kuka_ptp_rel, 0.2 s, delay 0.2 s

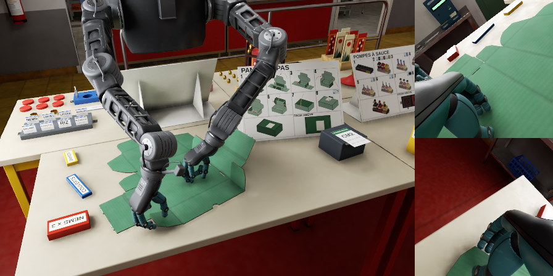R joints 66 8 -74 31 48 -78 98, 692 -194 832, -10 30 -95, 30 -90 -31, 28, tips 15 25 124, 24 67 125, 6 69 125, -10 41 66. L joints 73 18 -106 71 -69 36 129, 529 -31 817, 1 1 -100, -4 100 1, 26, tips 13 -27 124, 24 -67 125, 7 -70 125, -10 -40 66. Torso joints 398. Base. Camera 1353 -246 1474, -82 25 -51, 31 95 -3

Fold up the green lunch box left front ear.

R: PTP_REL {A1 -0.36, A2 -0.11, A3 -0.05, A4 1.23, A5 -0.36, A6 -0.58, A7 1.18}
R: GRIP(29.4)
L: PTP_REL {A1 0.01, A2 0.03, A3 -0.03, A4 0.06, A5 -0.02, A6 -0.02, A7 0.04}
L: GRIP(45.6)
L: SET_thumb({thumb_x 0.9, thumb_y 1.1, thumb_z -0.4})
L: SET_index({index_x 0.0, index_y -1.0, index_z -0.5})
